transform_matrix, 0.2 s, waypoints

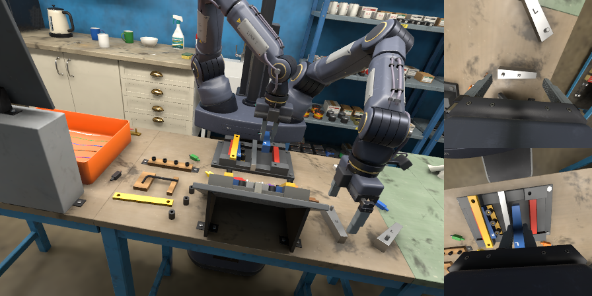R 346 61 97, 0 0 -100, 4 100 0, 20. L 601 246 70, 0 0 -100, 99 12 0, 110. Base. Camera 1085 -26 487, -85 -6 -52, -14 99 10
right matrix: -0.999 0.039 0.000 0.346 0.039 0.999 -0.003 0.061 0.000 -0.003 -1.000 0.097; gripper: 0.020
left matrix: -0.121 0.993 -0.001 0.601 0.993 0.121 -0.005 0.246 -0.004 -0.002 -1.000 0.070; gripper: 0.110
base: 0.000 0.000 0.000

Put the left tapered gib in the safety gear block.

right matrix: -0.999 0.040 0.001 0.346 0.040 0.999 0.004 0.075 -0.001 0.004 -1.000 0.087; gripper: 0.000
left matrix: -0.121 0.993 -0.001 0.601 0.993 0.121 -0.004 0.245 -0.004 -0.002 -1.000 0.070
base: 0.000 0.001 0.000
